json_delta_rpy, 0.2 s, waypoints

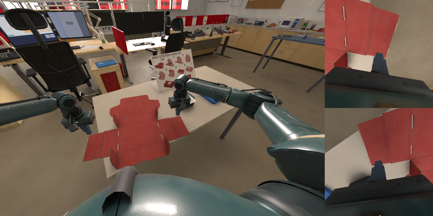R 522 -237 79, 0 -1 -100, 1 100 -1, 0. L 526 254 77, 0 -1 -100, 1 100 -1, 0. Base. Head -16 43. Camera 109 -23 548, 70 -20 -68, -27 -96 0

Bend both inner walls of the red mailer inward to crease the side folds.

{"right": {"position": {"x": -25.2, "y": -37.6, "z": -17.0}, "rotation": {"roll": 0.2, "pitch": 0.5, "yaw": 0.0}}, "left": {"position": {"x": -24.4, "y": 38.2, "z": -17.0}, "rotation": {"roll": 0.1, "pitch": 0.2, "yaw": 0.0}}, "base": {"forward": -0.1, "left": -0.1, "turn_left": 0.0}, "head": {"pan": 0.1, "tilt": 0.0}}
